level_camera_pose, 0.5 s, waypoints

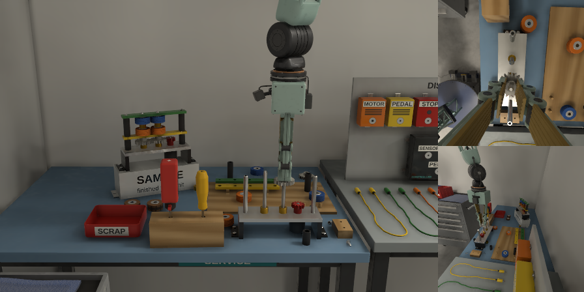R 173 411 1147, 0 100 -1, 11 1 99, 20. Camera 563, 0 29 96, 100 0 0
R543603537500600499511501599020

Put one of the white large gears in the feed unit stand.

R543618537500600500511500599011
